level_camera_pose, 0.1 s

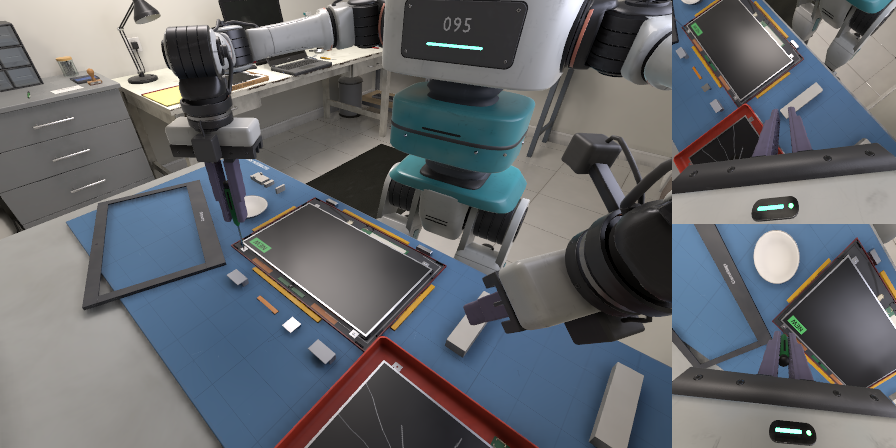R -188 345 486, 0 100 0, 99 0 -10, 13. L 167 324 250, -14 87 48, 96 0 28, 16. Base. Camera 443, -1 61 79, 100 2 0
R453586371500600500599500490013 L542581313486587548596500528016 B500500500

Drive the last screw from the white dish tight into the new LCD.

R453587372500600501599500488000 L542581312
